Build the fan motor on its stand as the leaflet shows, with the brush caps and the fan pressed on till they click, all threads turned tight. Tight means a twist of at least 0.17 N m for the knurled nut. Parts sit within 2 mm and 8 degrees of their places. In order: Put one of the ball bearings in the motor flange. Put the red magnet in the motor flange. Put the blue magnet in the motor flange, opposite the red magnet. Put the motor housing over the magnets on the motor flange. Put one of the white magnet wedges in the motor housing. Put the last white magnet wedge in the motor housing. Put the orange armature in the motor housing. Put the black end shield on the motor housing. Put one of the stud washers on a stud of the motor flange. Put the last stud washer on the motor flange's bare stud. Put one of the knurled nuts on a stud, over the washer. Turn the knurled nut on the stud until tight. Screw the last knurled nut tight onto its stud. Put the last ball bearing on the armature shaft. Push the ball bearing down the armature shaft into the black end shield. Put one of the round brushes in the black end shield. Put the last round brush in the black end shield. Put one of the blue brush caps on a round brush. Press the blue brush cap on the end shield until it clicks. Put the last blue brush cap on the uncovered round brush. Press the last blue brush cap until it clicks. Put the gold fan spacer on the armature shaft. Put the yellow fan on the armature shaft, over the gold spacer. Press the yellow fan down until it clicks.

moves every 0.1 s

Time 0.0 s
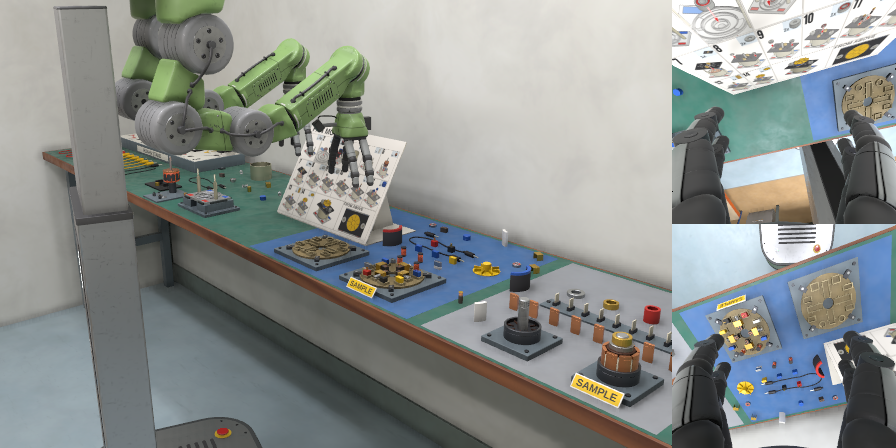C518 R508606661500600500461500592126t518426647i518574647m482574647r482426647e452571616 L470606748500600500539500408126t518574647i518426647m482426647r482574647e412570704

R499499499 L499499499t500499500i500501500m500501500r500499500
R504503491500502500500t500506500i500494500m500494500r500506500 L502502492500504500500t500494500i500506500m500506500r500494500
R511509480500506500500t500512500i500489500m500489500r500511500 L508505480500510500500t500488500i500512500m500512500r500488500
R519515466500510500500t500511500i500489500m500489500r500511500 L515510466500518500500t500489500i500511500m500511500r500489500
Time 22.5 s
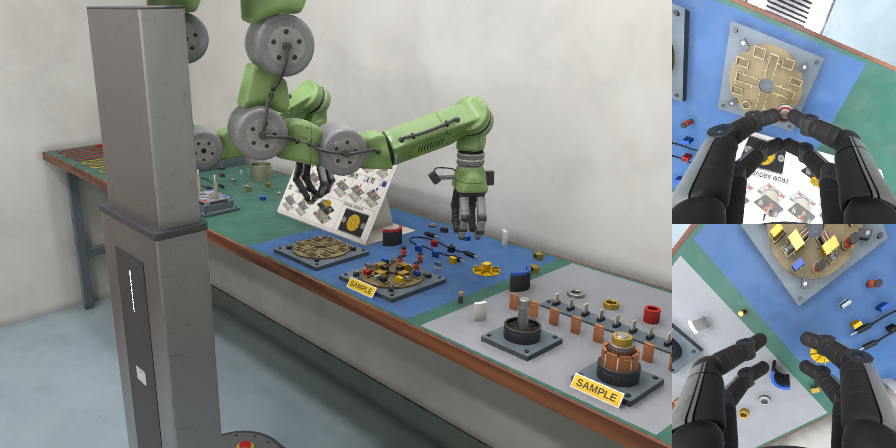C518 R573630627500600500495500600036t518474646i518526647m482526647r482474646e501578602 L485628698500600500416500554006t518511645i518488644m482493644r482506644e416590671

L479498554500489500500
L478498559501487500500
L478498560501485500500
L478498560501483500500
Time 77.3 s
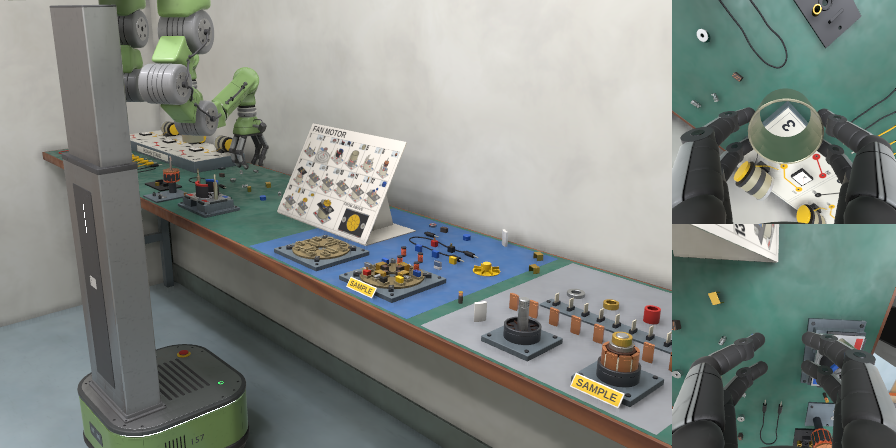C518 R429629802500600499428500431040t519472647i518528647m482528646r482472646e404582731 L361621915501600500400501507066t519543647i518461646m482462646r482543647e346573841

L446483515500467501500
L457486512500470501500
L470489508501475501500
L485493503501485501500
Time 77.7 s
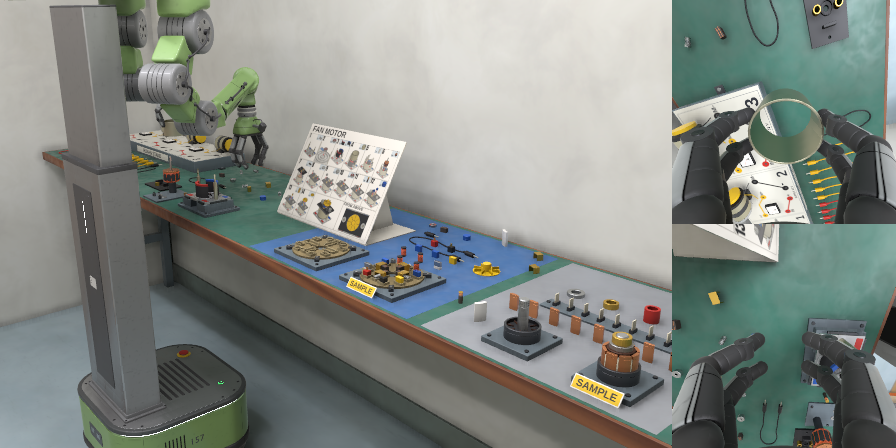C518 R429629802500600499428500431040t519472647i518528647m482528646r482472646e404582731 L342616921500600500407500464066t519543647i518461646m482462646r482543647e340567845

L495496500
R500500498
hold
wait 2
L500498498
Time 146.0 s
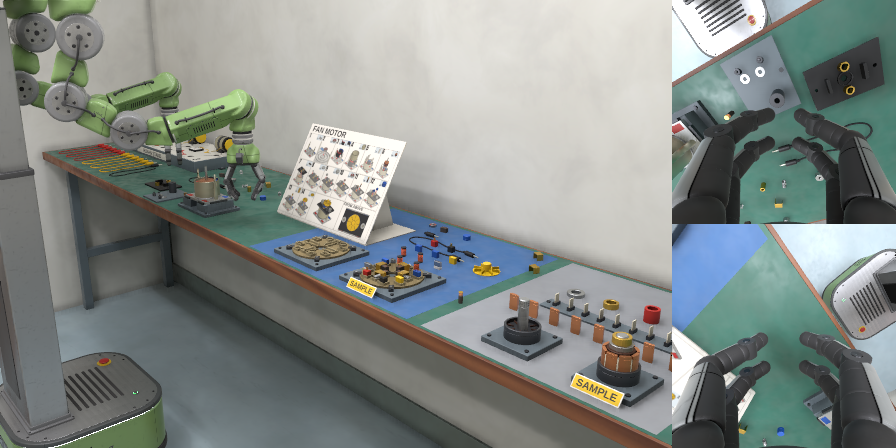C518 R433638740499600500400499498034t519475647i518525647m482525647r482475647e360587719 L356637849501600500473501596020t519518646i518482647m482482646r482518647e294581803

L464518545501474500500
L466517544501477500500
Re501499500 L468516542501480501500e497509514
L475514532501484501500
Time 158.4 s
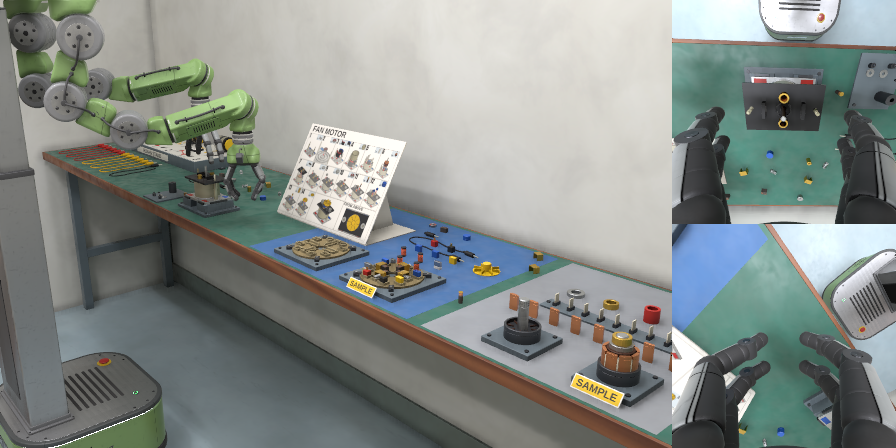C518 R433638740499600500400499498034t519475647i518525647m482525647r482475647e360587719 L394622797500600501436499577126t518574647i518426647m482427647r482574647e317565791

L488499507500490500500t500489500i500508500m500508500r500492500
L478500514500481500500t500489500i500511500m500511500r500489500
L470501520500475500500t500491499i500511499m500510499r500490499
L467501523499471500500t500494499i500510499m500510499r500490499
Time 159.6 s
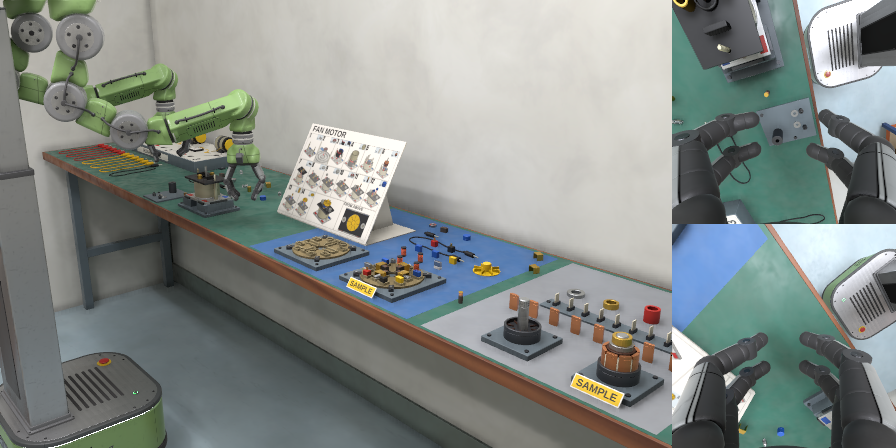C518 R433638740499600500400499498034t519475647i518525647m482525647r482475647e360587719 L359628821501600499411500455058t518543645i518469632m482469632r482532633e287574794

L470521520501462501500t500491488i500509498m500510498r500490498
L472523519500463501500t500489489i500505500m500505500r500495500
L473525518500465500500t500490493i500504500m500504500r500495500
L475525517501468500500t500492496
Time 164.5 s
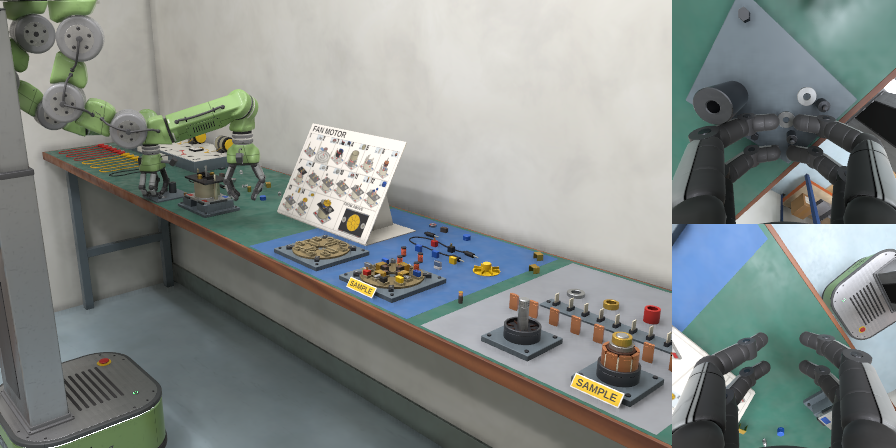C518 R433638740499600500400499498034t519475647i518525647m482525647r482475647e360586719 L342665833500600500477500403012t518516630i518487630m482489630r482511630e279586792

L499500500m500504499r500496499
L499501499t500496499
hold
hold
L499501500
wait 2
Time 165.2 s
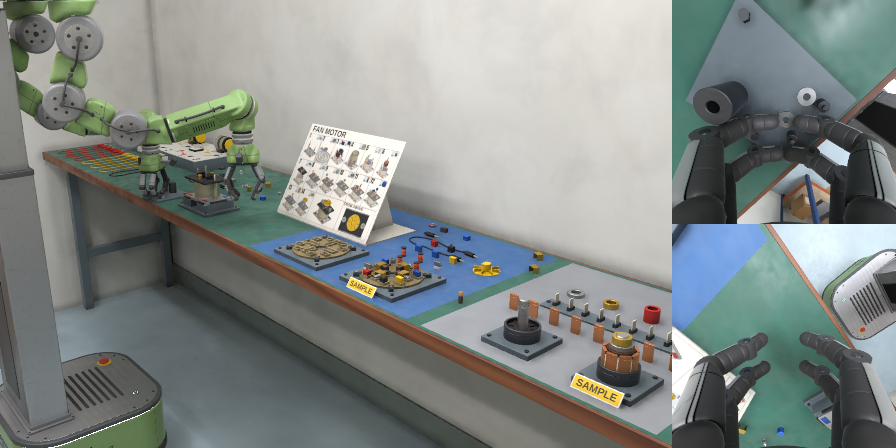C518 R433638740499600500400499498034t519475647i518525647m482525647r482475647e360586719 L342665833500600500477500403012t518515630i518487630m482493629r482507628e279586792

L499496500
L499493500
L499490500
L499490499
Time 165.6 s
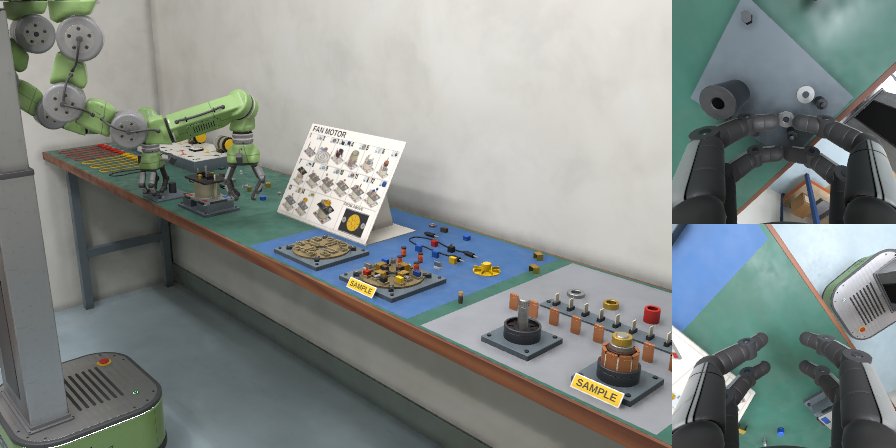C518 R433638740499600499400499498034t519475647i518525647m482525647r482475647e360586719 L342662833500600500477500403012t518515631i518488630m482493629r482507628e278585792

L499490499
L499491499
L500494500
hold
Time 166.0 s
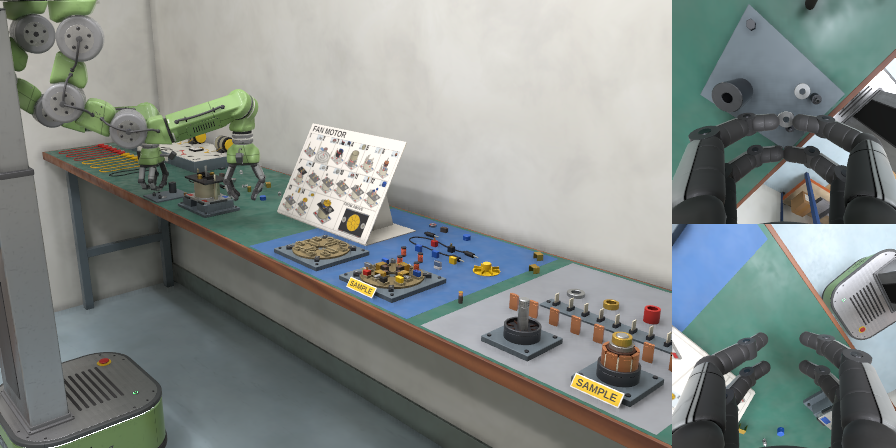C518 R433638740499600500400499498034t519475647i518525647m482525647r482475647e360586719 L342659833500600500477500403012t518515631i518488630m482493629r482507628e278584791

L499499500
hold
L499497500
L499486500
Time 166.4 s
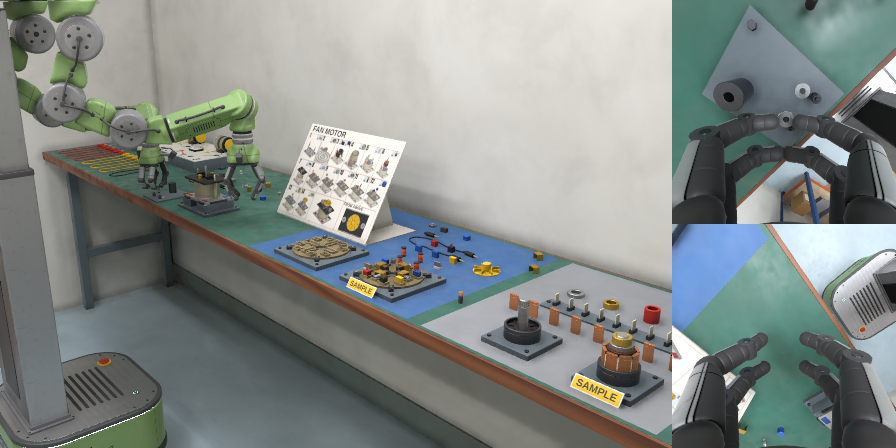C518 R433638740499600500400499498034t519475647i518525647m482525647r482475647e360586719 L342658833500600500477500403012t518515631i518488630m482493629r482507628e278584791

L501473499500501500500e499496499
L509460494500505500500e504497502
L520453488500510500500
L533456482500515500500
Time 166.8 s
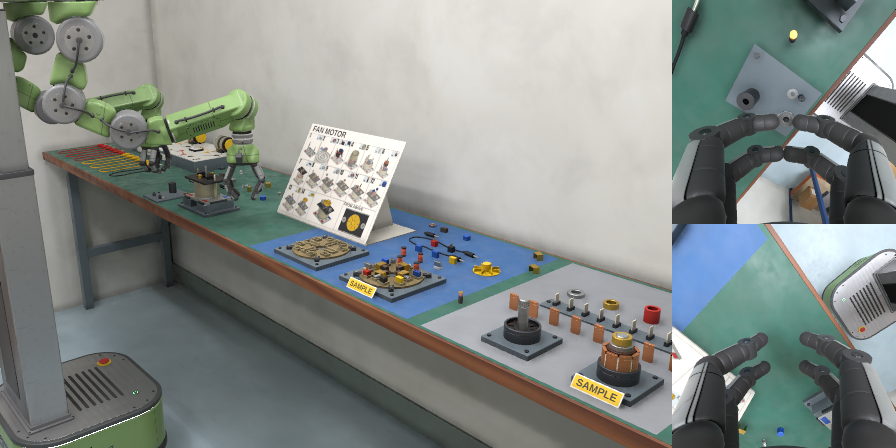C518 R433638740499600500400499498034t519475647i518525647m482525647r482475647e360587719 L348641830501600501468501405012t518515631i518488630m482493629r482507628e279581792

L543464476499518500500
L548469472499520501500
L549471471499520500500
L550477471500517500500
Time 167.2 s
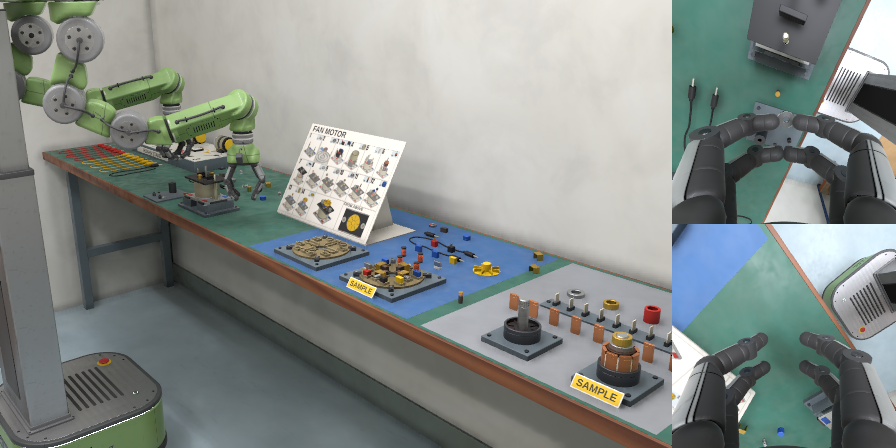C518 R433638740499600499400499498034t519475647i518525647m482525647r482475647e360587719 L366630820500600500445500416012t518515631i518488630m482493629r482507628e293575795

L547486472500513500500
L535498479499507499500
L520509488499503499500
L507510495
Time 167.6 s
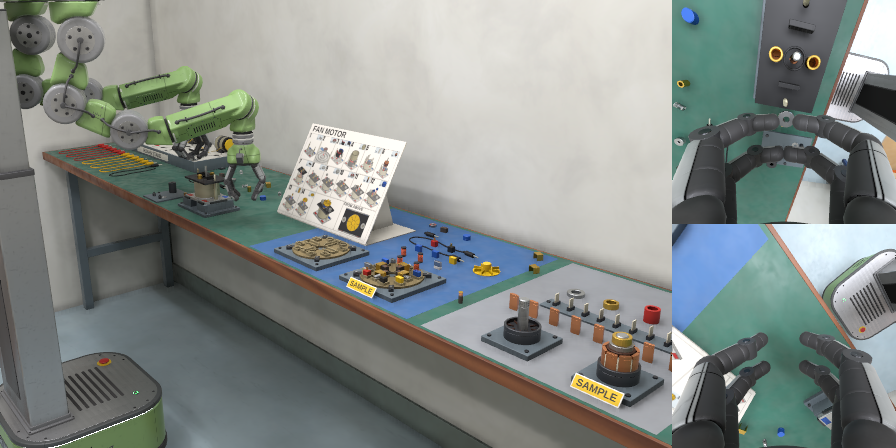C518 R433639740499600500400499498034t519475647i518525647m482525647r482475647e360587719 L382629811499600500435499424012t518515631i518488630m482493629r482507628e306573796

hold
hold
hold
hold
hold
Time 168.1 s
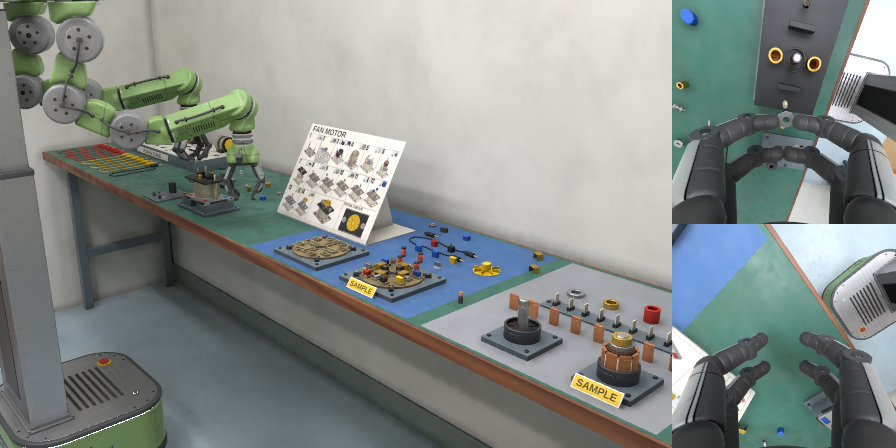C518 R433638740499600500400499498034t519475647i518525647m482525647r482475647e360587719 L381629811500600500435500424012t518515631i518488630m482493629r482507628e306573796

Re499495500 L500505500e500498500
L500510499
L500512498
L500511499
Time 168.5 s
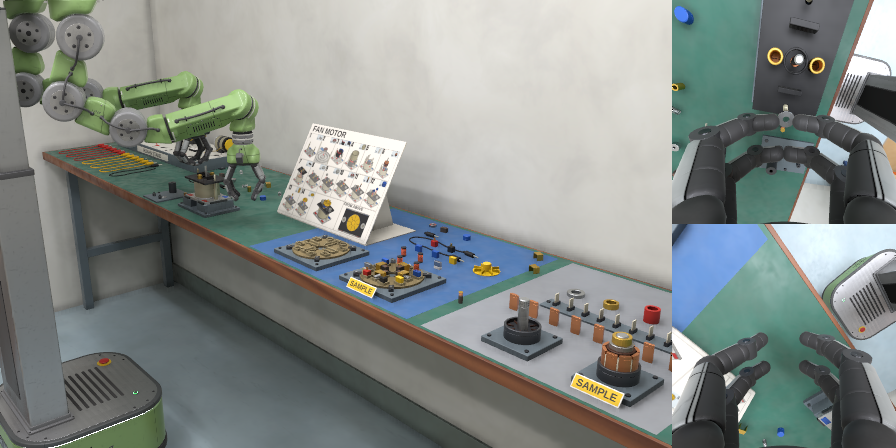C518 R433638740499600499400499498034t519475647i518525647m482525647r482475647e360585719 L382632811499600500435500424012t518515631i518488630m482493629r482507628e307573796

L500507500
L500504500
L499503500
L498502499t500496497i500505498
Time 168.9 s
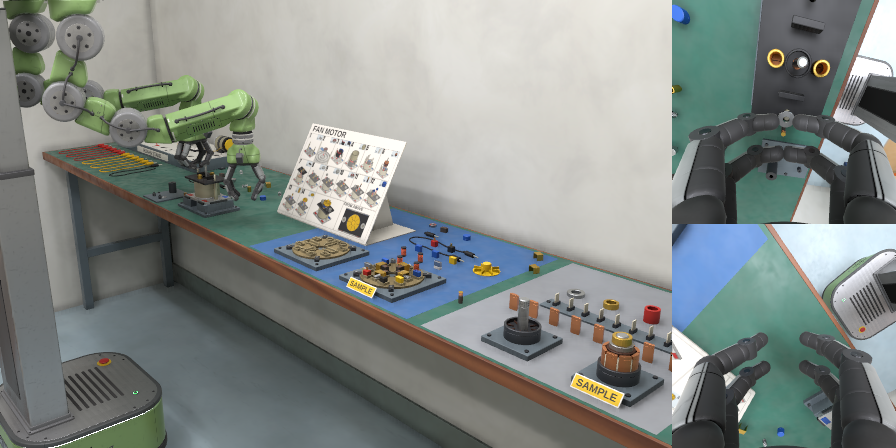C518 R433638740499600500400499498034t519475647i518525647m482525647r482475647e360585719 L383636811500600500435500424012t518515631i518488630m482493629r482507628e307574796

L498501500
hold
hold
hold
hold
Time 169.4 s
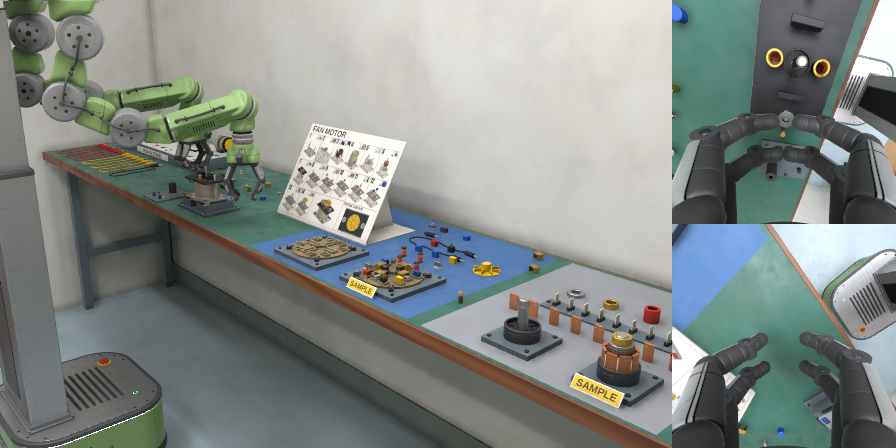C518 R433638740499600500400499498034t519475647i518525647m482525647r482475647e360585719 L382636811500600500435500424012t518515630i518487631m482493629r482507628e307575796

hold
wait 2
L498504501
L498508501
L498510500
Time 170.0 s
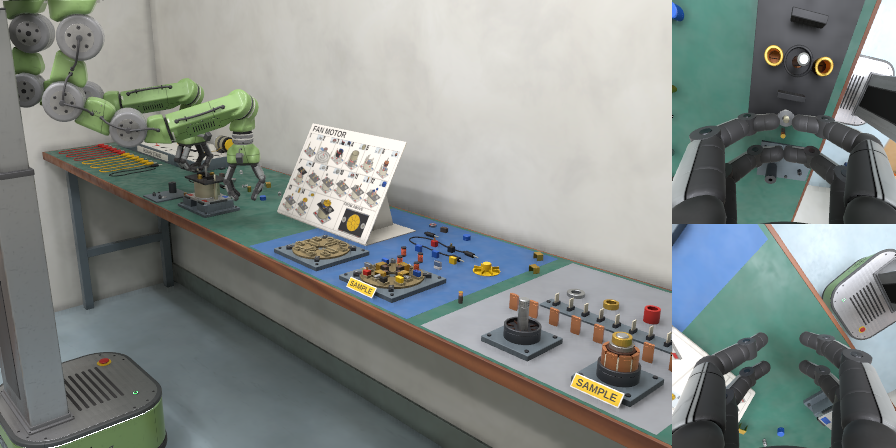C518 R433638740499600500400499498034t519475647i518525647m482525647r482475647e360585719 L382638811500600500435500424011t518515630i518488631m482493629r482507628e307575796

L499507500t500495498i500507497m500503499r500497499
L499504500
hold
Li500507497
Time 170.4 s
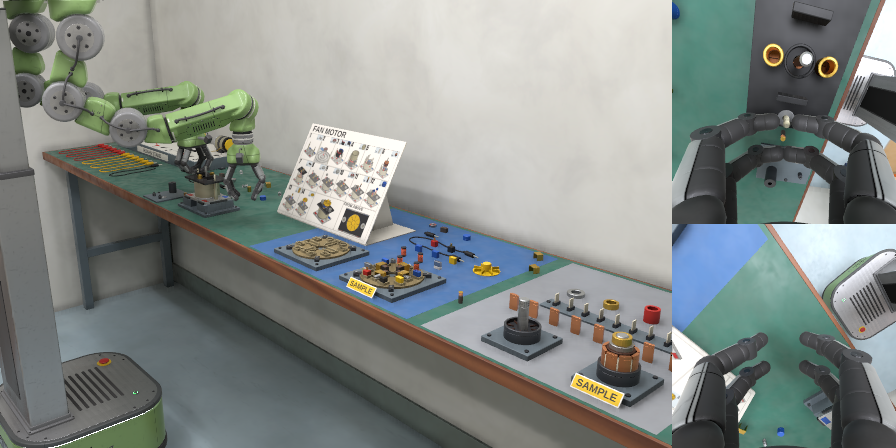C518 R433638740499600500400499498034t519475647i518525647m482525647r482475647e360585719 L382640811500600500435500424010t518515630i518488631m482493629r482506629e307576796

hold
Lt500497499i500505498m500501500r500498500
Lt500499500i500502499r500499500
Lt500501500i500499500m500499500r500501500
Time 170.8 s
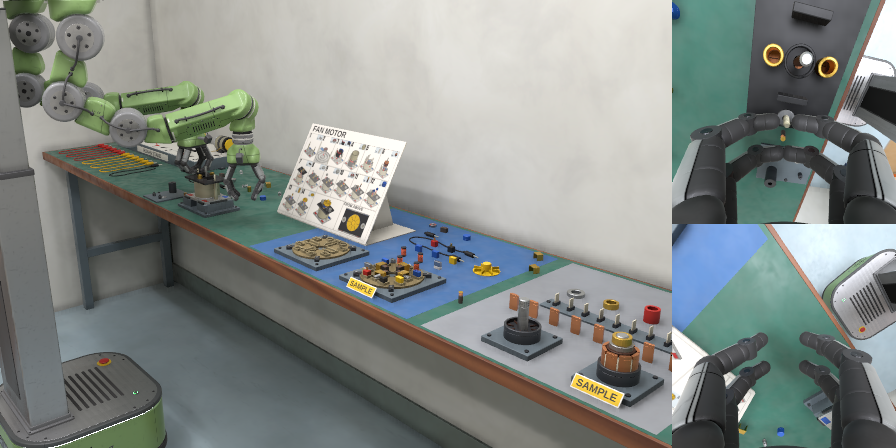C518 R433638740499600500400499498034t519475647i518525647m482525647r482475647e360585719 L382640811500600500435500424010t518515631i518488632m482493629r482507629e307576796

Lt500502500i500498500
Li500497500m500498500r500502500
Lt500505500i500494500m500491501r500509501
Lt500503500i500495499m500490501r500510501
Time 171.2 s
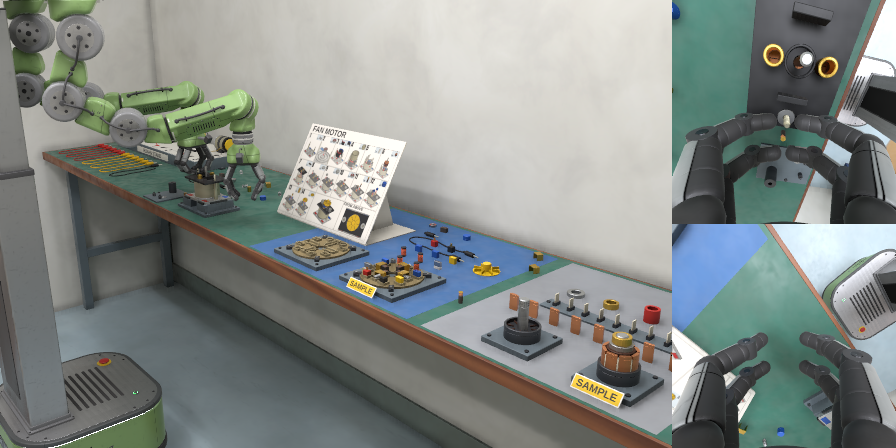C518 R433638740499600500400499498034t519475647i518525647m482525647r482475647e360585719 L382640811500600500435500424019t518519631i518484631m482488630r482512630e307576796

hold
hold
Lt500499500r500502500
hold
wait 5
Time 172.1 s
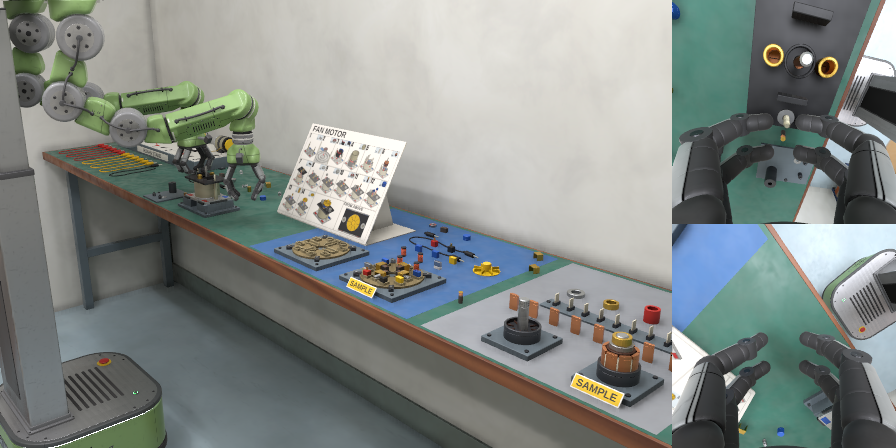C518 R433638740499600500400499498034t519475647i518525647m482525647r482475647e360585719 L382640811500600500435500424021t518518631i518481631m482482630r482518630e307576796

L499489500
L497477501500501499500t500503500i500498500m500497500r500503500
L492467504500507499500i500497500m500496500
Re501499500 L484466509500515500500e491495502
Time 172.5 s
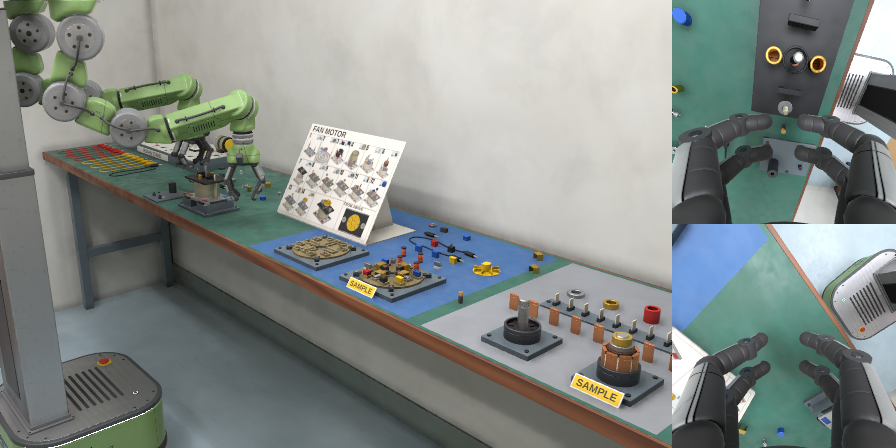C518 R433638740499600500400499498034t519475647i518525647m482525647r482475647e360585719 L381632812501600500432500427024t518520631i518480631m482480630r482520630e305573795

L470480519500523501500
L458500527500529501500
L454517530500534501500
L457528528500536500500
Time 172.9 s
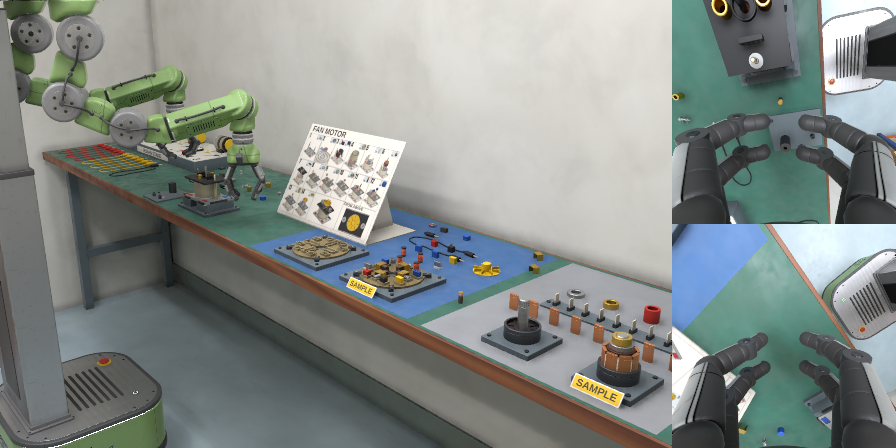C518 R433638740499600500400499498034t519475647i518525647m482525647r482475647e360585719 L367630821501600500409500459026t518521631i518479631m482478630r482521630e294577796

L460533525500535500500
L464533522501532501500
L476529515501527501500
L487523507501520500500
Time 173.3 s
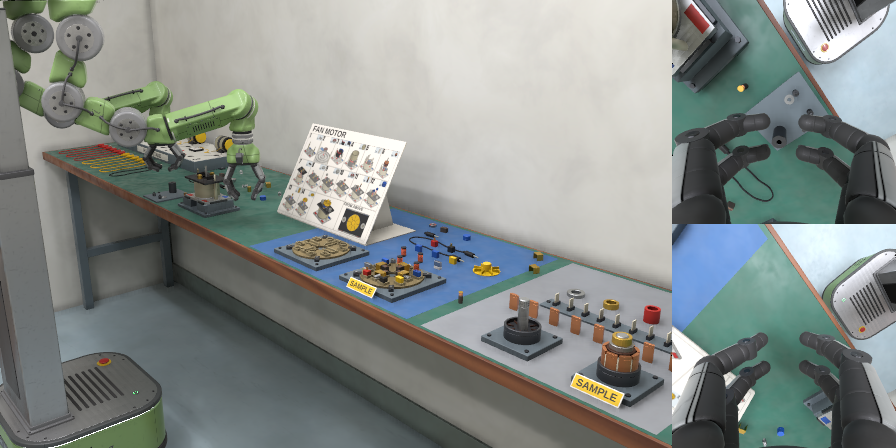C518 R433638740499600500400499498034t519475647i518525647m482525647r482475647e360585719 L353643830500600499400500503026t518521631i518479631m482478630r482521630e284586794

L495512502500511500500
hold
L500500500500501500500
hold
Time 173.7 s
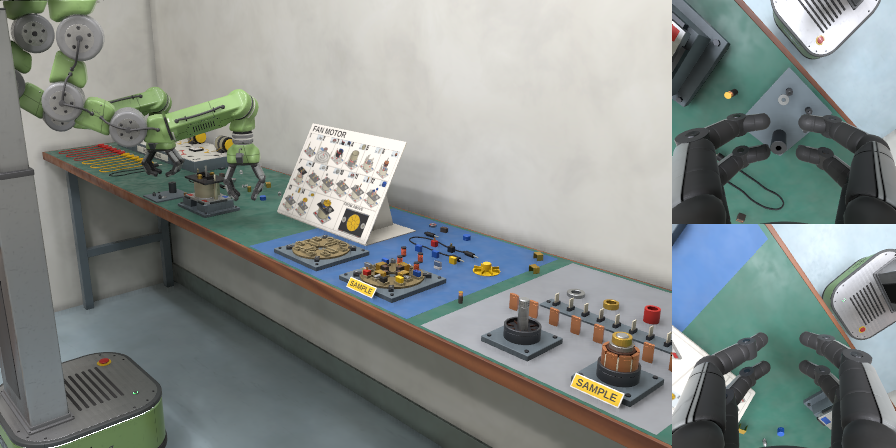C518 R433638740499600500400499498034t519475647i518525647m482525647r482475647e360585719 L352646831500600499401500513026t518521631i518479631m482478630r482521630e284588794

hold
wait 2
L499505500
L499510500
L499512500
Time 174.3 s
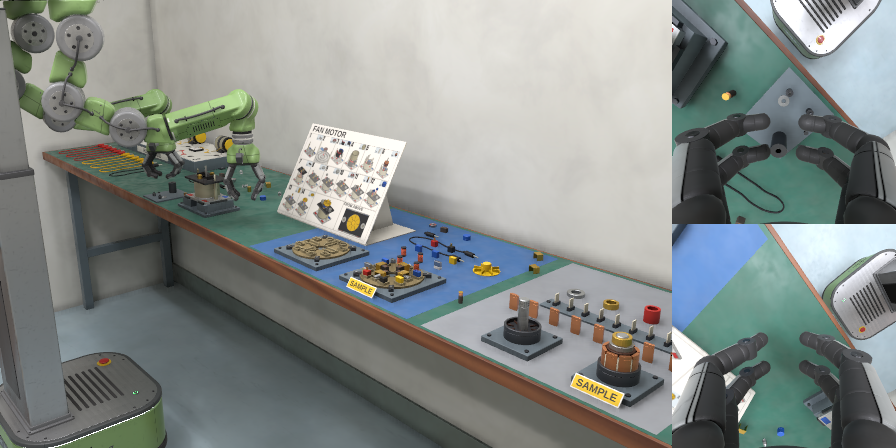C518 R433638740499600500400499498034t519475647i518525647m482525647r482475647e360585719 L352649831500600499401500514026t518521631i518479631m482478630r482521630e284588794

L500511500
L499515499
L499519499
L498522500
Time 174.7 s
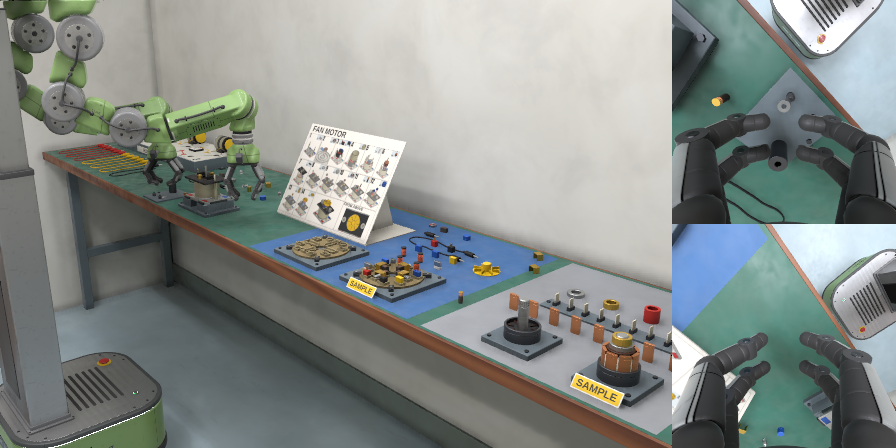C518 R433638740499600500400499498034t519475647i518525647m482525647r482475647e360585719 L352655831500600499401500514026t518521631i518479631m482478630r482521630e284590794

L499522500
L499519500
L499514500
L499508500
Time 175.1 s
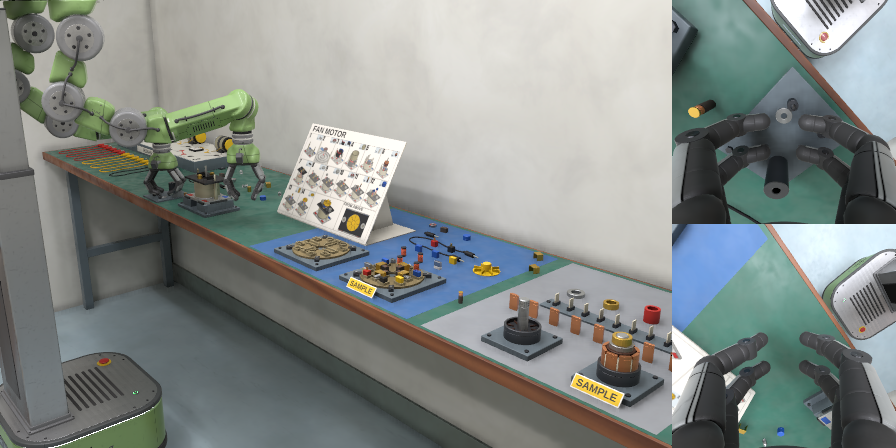C518 R433638740499600500400499498034t519475647i518525647m482525647r482475647e360585719 L352663831500600499401500514026t518521631i518479631m482478630r482521630e284593794

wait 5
L499500499
hold
hold
L500499500
hold
hold
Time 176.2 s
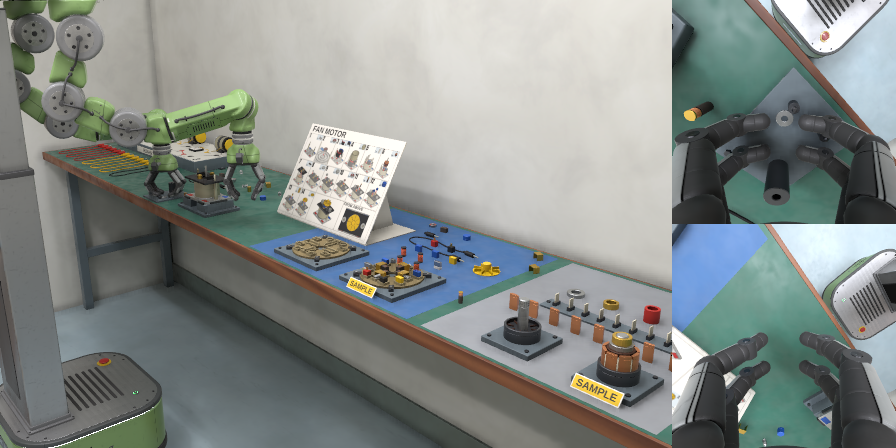C518 R433638740499600500400499498034t519475647i518525647m482525647r482475647e360585719 L352664831500600499401500514026t518521631i518479631m482478630r482521630e284593794

hold
hold
L499500499
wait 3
Lt500493500i500506500m500505500r500495500
Li500511500m500511500r500490500
Li500505500r500494500
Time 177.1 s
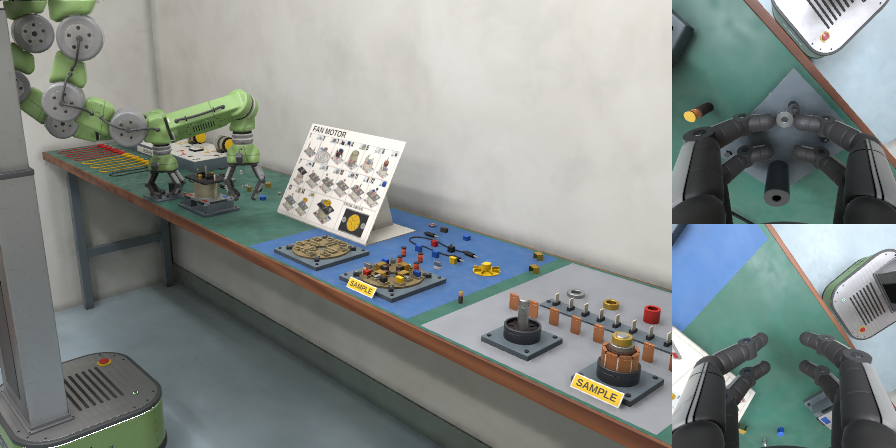C518 R433638740499600500400499498034t519475647i518525647m482525647r482475647e360585719 L352664830500600499401500514014t518515631i518485631m482485631r482515630e284593794

Lt500498500i500505500m500505500r500495500
Lt500501500i500503500m500503500r500497500
Lt500501499i500504498m500502499r500497499
L499500500t500499498i500506497m500504498r500496498
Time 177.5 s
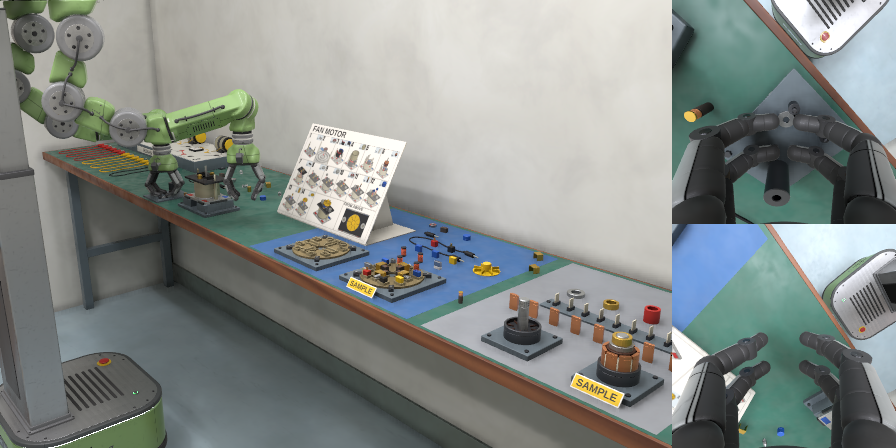C518 R433638740499600500400499498034t519475647i518525647m482525647r482475647e360585719 L352664830500600499401500514012t518516631i518488631m482489630r482512630e284593794

Li500504497
L499500500t500495498i500505498m500504498r500496498
L499501500m500503499r500497499
Li500506498
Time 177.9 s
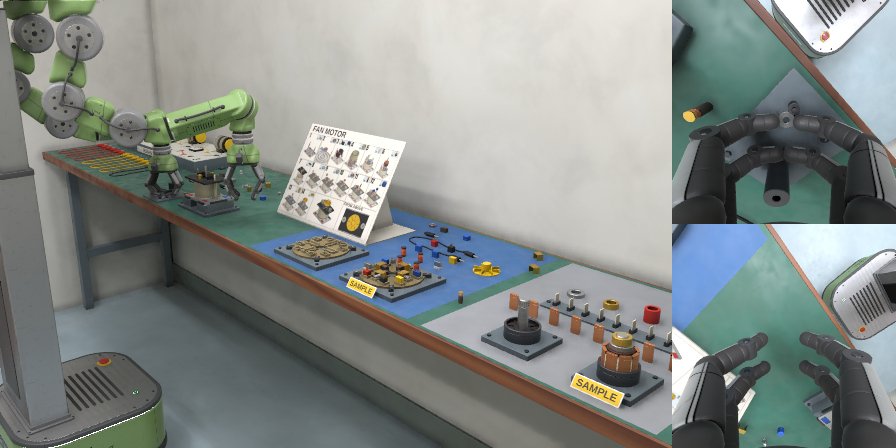C518 R433638740499600500400499498034t519475647i518525647m482525647r482475647e360585719 L352664830500600499401500514012t518516630i518488631m482493628r482507628e284593794

hold
hold
hold
L499497500
L499493500
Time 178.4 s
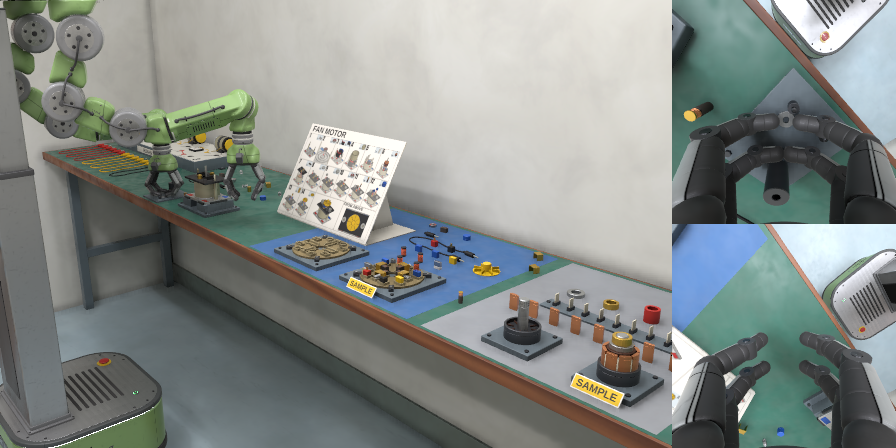C518 R433638740499600500400499498034t519475647i518525647m482525647r482475647e360585719 L352664830500600499401500514012t518516630i518488631m482493628r482507628e284593794

L499491500
L499491499
L499490499
L499490500
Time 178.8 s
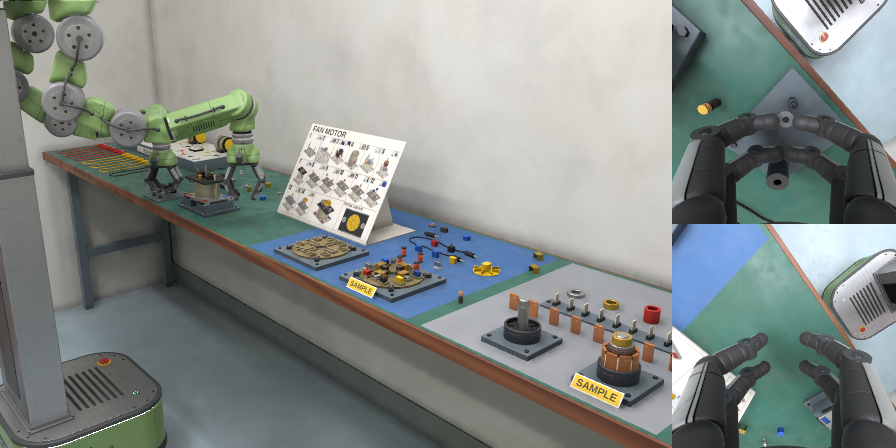C518 R433638740499600500400499498034t519475647i518525647m482525647r482475647e360585719 L352660830500600499401500514012t518515630i518487631m482493628r482507628e284592794

L499494500
hold
hold
R501499487500504499500 L499487500
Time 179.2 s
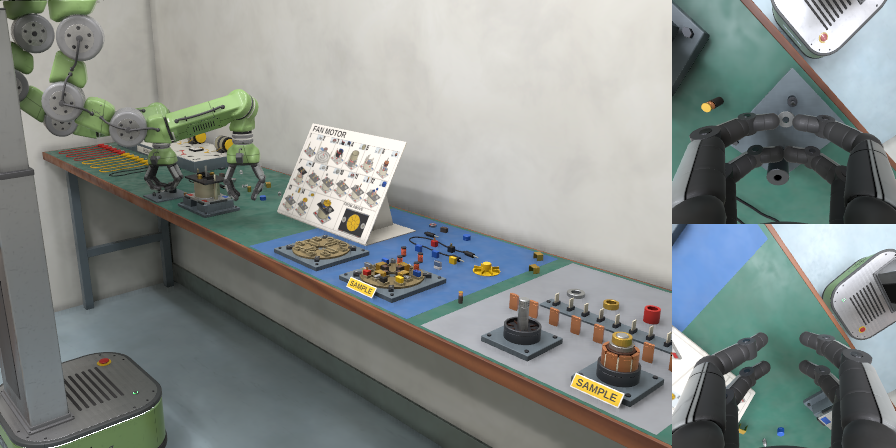C518 R433638740499600500400499498034t519475647i518525647m482525647r482475647e360585719 L352659830500600499401500514012t518515630i518487631m482493628r482507628e284591794

R503499472500508499500 L500473499500501500500
R505499458500512500500 L504458495501508500500
R506499451500513500500 L510451490500517500500
R505500457500512500500 L518454483500524500500
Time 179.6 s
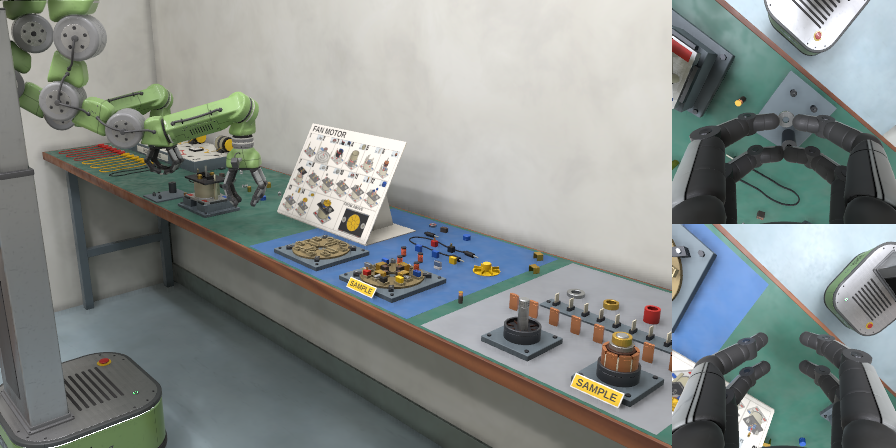C518 R436638722500600500401500515034t519475647i518525647m482525647r482475647e360585715 L355641828501600500404501529012t518515630i518487631m482493628r482507628e285587794

R504500469499510500500 L525462477500528501500
R502500484 L528470475500532501500
R500499495499502500500 L527474476499535500500
L527479476499538500500
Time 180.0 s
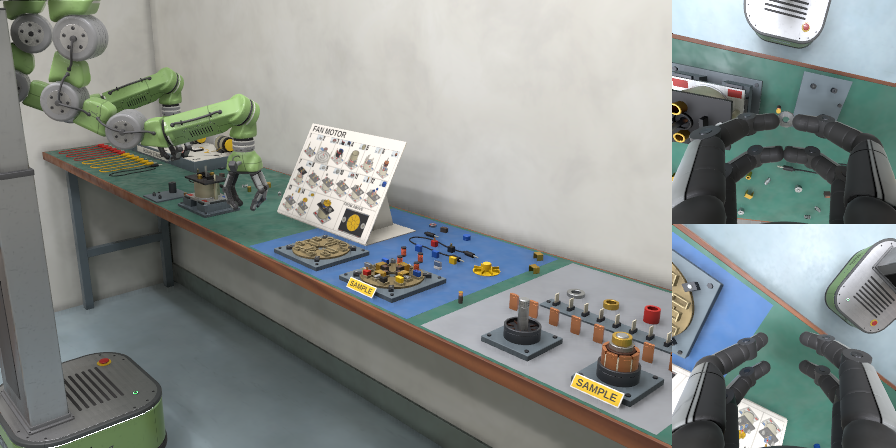C518 R437639716499600499403499522034t519475647i518525647m482525647r482475647e361586714 L367629818500600500429500570012t518515630i518487631m482493628r482507628e293581795

L527483474500539500500t500496499i500507496
L528486473500540500500
L529488472499540500500
Re501499500 L530491472499540500500e530500496
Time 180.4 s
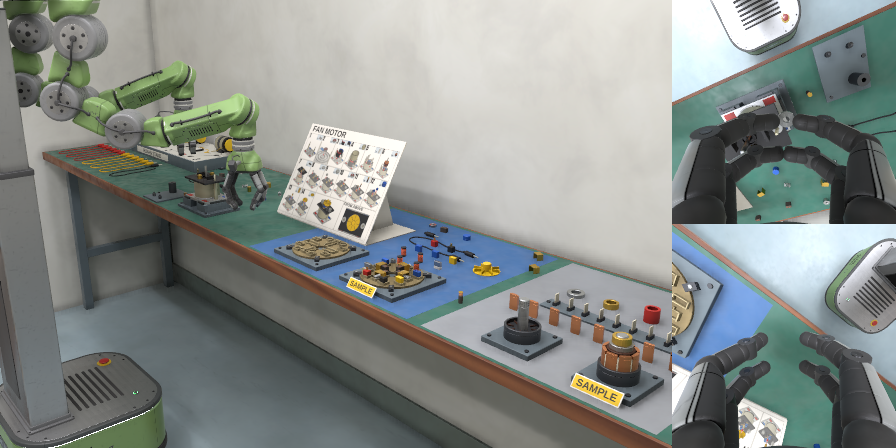C518 R437638716500600499403500522034t519475647i518525647m482525647r482475647e360585714 L379623806499600500479500598011t518516632i518488631m482493628r482507628e304579794

L531494472499540499500
L531496472500538499500
L531497472500536499500
L530499472500533499500
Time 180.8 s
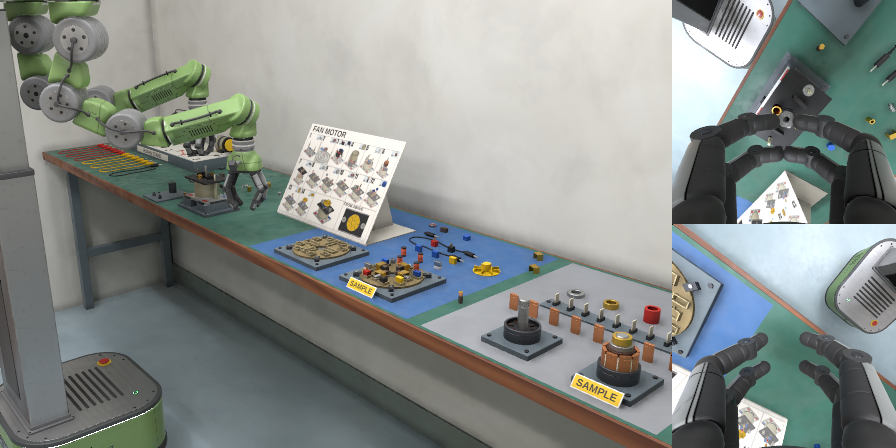C518 R437638716500600499403500522034t519475647i518525647m482525647r482475647e360585714 L391622796499600500528500596011t518516632i518488631m482493628r482507628e317578791

L530500472499530499500
L529504472499526499500
L527508474500521499500
L518515483500512499500
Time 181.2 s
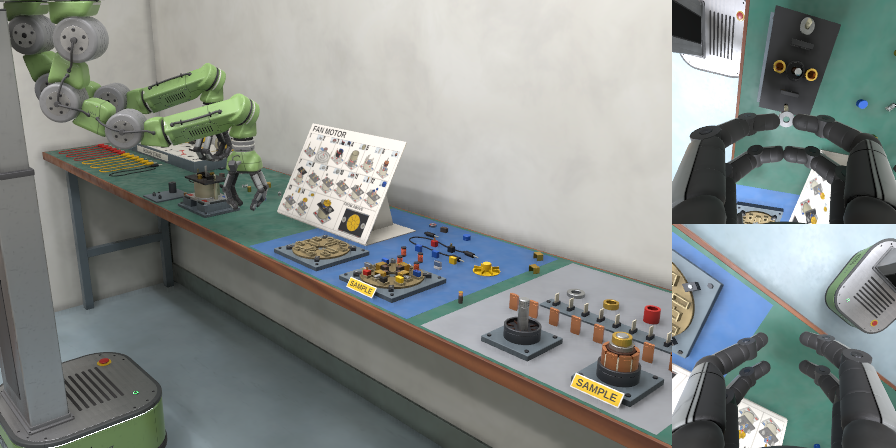C518 R437638716499600499403500522034t519475647i518525647m482525647r482475647e360585714 L406625783499600500564501577011t518516632i518488631m482493628r482507628e329576787

L507519493
L500515500
hold
hold
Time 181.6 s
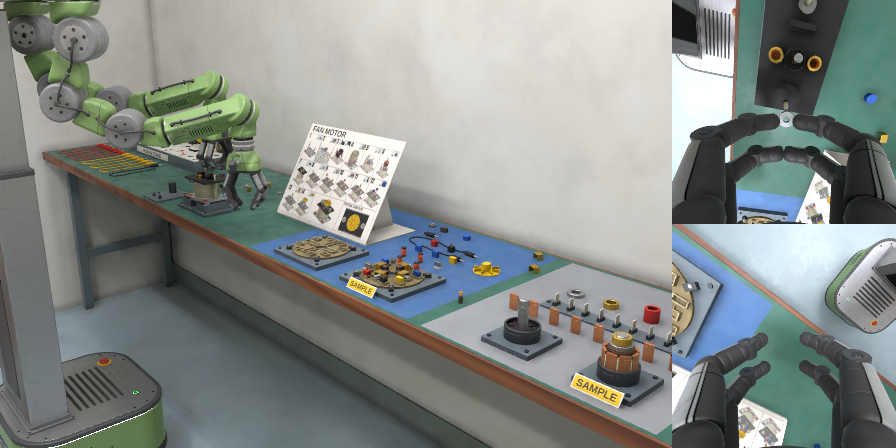C518 R437638716499600499403500522034t519475647i518525647m482525647r482475647e360585714 L407630783499600500565500576011t518516632i518488631m482493628r482507628e331578786

hold
Re501495500 L498505500e498497500
L497510501e496500501
Re501497500 L496512502e497505501
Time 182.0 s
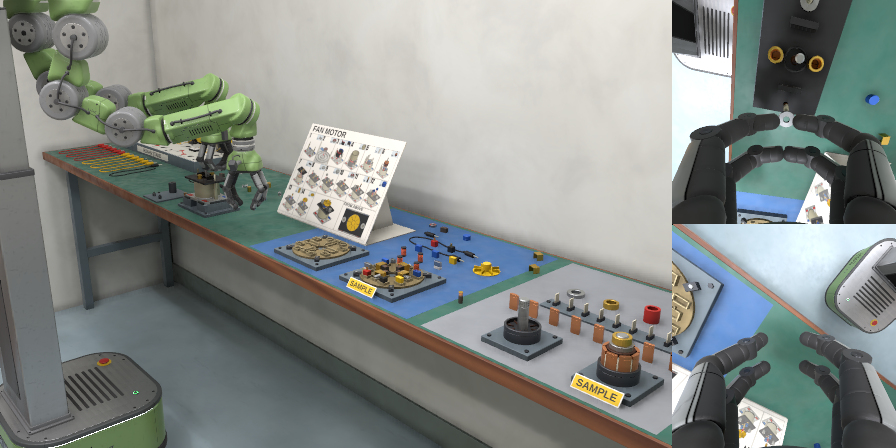C518 R437639716499600499403500522034t519475647i518525647m482525647r482475647e360584714 L406632783499600500565500576011t518516632i518488631m482493628r482507628e330577786

L495512502
L497507501
L498504501
L499502501
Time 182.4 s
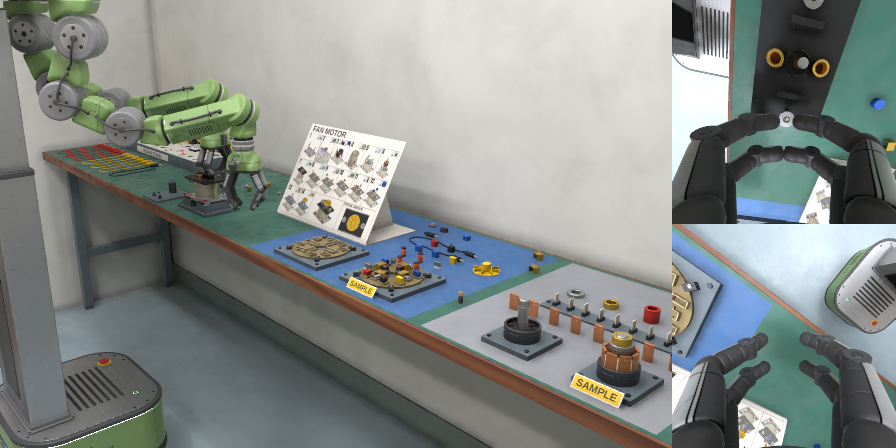C518 R437638716499600499403500522034t519475647i518525647m482525647r482475647e360584714 L406635783499600500565500576011t518516632i518488631m482493628r482507628e329580787

L499502500
hold
hold
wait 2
Lt500496497i500506498
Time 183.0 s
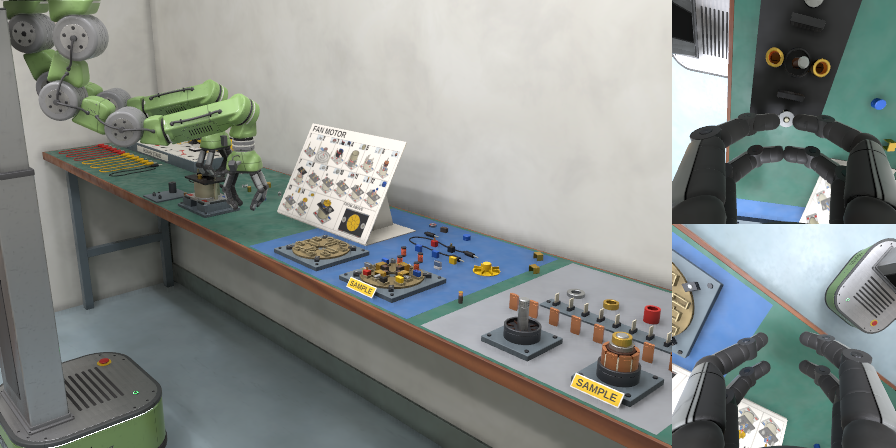C518 R437638716499600499403500522034t519475647i518525647m482525647r482475647e360584714 L406636783500600500565500576011t518516632i518488631m482493628r482507628e329580787

L498499500
hold
hold
L498504501
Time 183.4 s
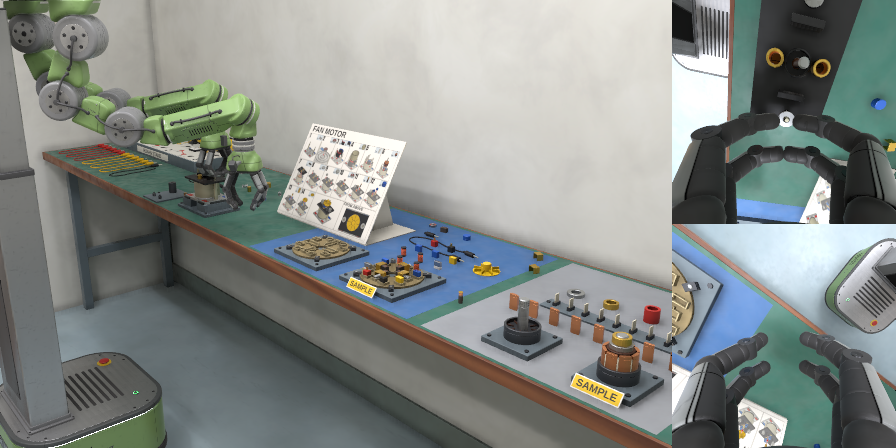C518 R437638716499600499403500522034t519475647i518525647m482525647r482475647e360584714 L406636783500600500565500576011t518516631i518488632m482493628r482507628e329580787

L498508501
L498509500
L498508500
hold
